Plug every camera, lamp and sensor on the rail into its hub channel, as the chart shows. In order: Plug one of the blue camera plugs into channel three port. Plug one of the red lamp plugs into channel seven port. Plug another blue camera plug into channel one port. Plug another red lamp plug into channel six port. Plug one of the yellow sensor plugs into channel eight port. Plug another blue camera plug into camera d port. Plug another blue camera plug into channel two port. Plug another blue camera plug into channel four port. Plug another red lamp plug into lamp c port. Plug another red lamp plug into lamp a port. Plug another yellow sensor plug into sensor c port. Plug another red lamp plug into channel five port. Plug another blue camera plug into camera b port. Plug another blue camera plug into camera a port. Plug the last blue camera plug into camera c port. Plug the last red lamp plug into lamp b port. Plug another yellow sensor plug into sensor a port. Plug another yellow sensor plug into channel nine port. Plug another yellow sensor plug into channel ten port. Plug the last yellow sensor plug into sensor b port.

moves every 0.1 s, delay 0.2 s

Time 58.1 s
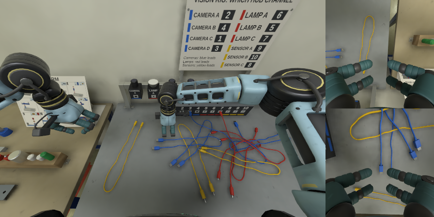C547 R506617321501600500506500400025t519479609i519520609m481520609r481479609e577543297 L429586301500600500400500501025t519521609i519479609m481479609r481521609e376553251 E500547

R501509498
R498520498
R497532497
R497537497500499500500
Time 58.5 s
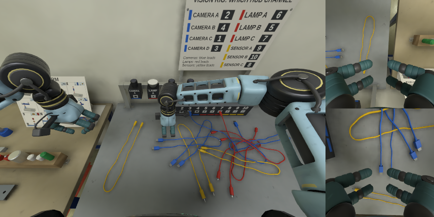C547 R506620321500600500506500400025t519479609i519520609m481520609r481479609e575544298 L429586301500600500400500501025t519521609i519479609m481479609r481521609e375553252 E500547

R498532497
R500522498
R500512498
R501505499
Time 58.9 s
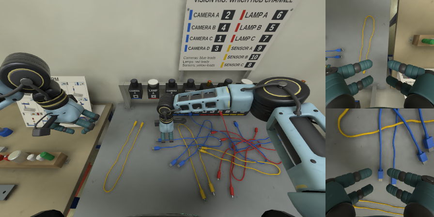C547 R505632321501600499506499400025t519479609i519520609m481520609r481479609e573550299 L429586301500600500400500501025t519521609i519479609m481479609r481521609e376553251 E500547

hold
hold
hold
R501511498
R501523497501501501500
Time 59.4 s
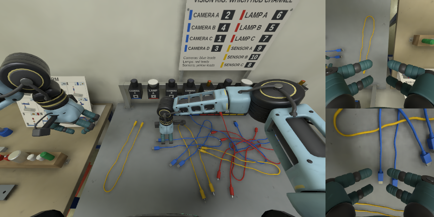C547 R505633321501600499506499400025t519479609i519520609m481520609r481479609e573551299 L429586301500600500400500501025t519521609i519479609m481479609r481521609e376553252 E500547

R501531496
R501532497
R501526498
R501518498
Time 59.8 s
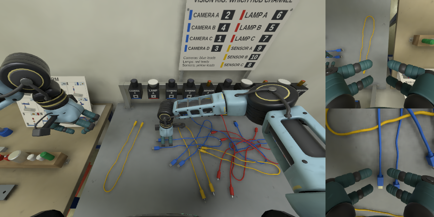C547 R505641320500600500506500400025t519479609i519520609m481520609r481479609e571556300 L429586301500600500400500501025t519521609i519479609m481479609r481521609e376553252 E500547

R501509498
hold
R501502499
hold
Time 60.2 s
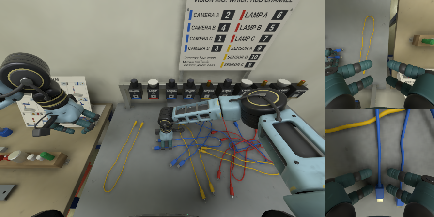C547 R505647320500600500506500400025t519479609i519520609m481520609r481479609e571558300 L429586301500600500400500501025t519521609i519479609m481479609r481521609e376553252 E500547

Rm500501501r500500501
Rt500501501
Ri500501501
Rt500505501i500496501m500496501r500505501
Rt500505500r500505500
Rt500505500i500495500m500495500r500505500
Rt500505500i500495500m500495500r500505500
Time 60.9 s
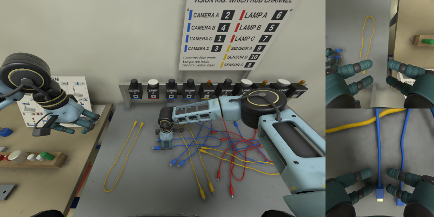C547 R505647320500600500506500400021t519482609i519519609m481519609r481481609e571558300 L429586302500600500400500501025t519521609i519479609m481479609r481521609e376553252 E500547

Rt500505500i500495500m500495500r500505500
Rt500505501i500496501m500501501r500500501
Rt500505500i500496500
Rt500505500i500495500
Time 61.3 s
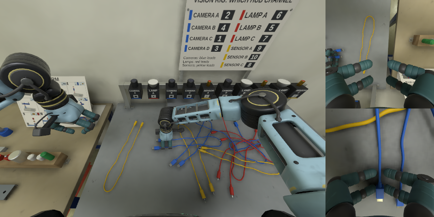C547 R505647320500600500506500400008t519489609i519513609m481514609r481486609e571558300 L429586302500600500400500501025t519521609i519479609m481479609r481521609e376553252 E500547

Rt500505500i500495500
Rt500505500
Rt500502498i500497498m500497498r500503498
Rt500507495i500489492m500488493r500512493
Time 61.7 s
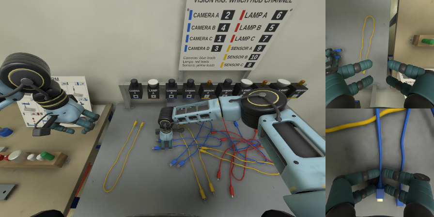C547 R505647320500600500506500400000t519493609i519510609m481516609r481485609e571558300 L429586302500600500400500501025t519521609i519479609m481479609r481521609e376553252 E500547

Rt500511490i500483485m500482486r500518486
Rt500512490i500481484m500481485r500518485
hold
R501497499
